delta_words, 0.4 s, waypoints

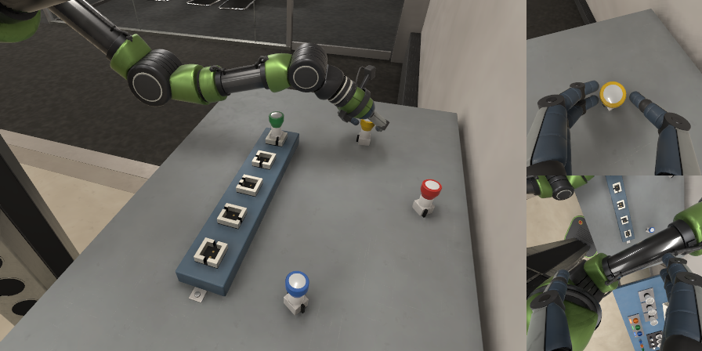R -225 -50 392, 10 99 3, 85 -7 -52, 126, tips 0 -75 146, 12 74 147, -12 74 147. L 240 452 695, 50 73 46, 68 1 -74, 43, tips 0 30 146, 12 -30 147, -12 -29 147. Base. Camera 1376, -2 66 75, 100 3 0

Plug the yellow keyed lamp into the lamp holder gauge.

R right 0 tipaway 0 L left 17 up 27 near 9 cw 11 tipright 1 open 29t500515500i500486500m500485500
